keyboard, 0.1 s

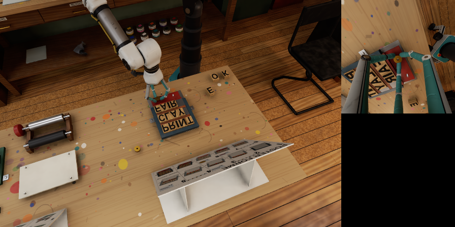R -86 815 617, 3 100 0, 60 -2 80, 18, tips 0 -15 198, 13 3 198, -13 11 199. Base. Camera 839, -2 84 54, 100 3 0

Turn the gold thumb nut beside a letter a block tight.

> z8
